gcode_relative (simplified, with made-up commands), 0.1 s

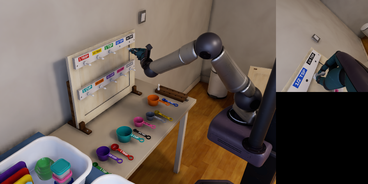R 694 108 393, 99 14 0, 14 -99 0, 0, tips 16 37 125, 17 55 126, 6 44 67, -10 42 59, -21 40 54. Base. Camera -231 987 904, 60 -60 -52, -70 -71 1

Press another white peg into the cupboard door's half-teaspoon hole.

G91 G1 X8.1 Y1.3 Z0.0 A0.0 B0.0 C0.0 S0.1
